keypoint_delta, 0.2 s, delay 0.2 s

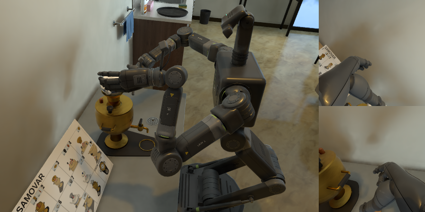R -156 732 1097, -9 72 -69, -99 0 13, 64, tips 15 -7 124, 15 102 125, 6 43 74, -10 40 66, -22 39 59. L -129 406 739, -65 24 72, 74 1 67, 96, tips 15 12 123, 21 -106 124, 4 -106 125, -13 -107 122, -28 -104 102. Base. Camera 921, 4 60 80, 100 -6 0

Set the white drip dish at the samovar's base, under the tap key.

R446558553508511511494510512t500495499i500503499m500500499l500500500 L500500499 B500500500
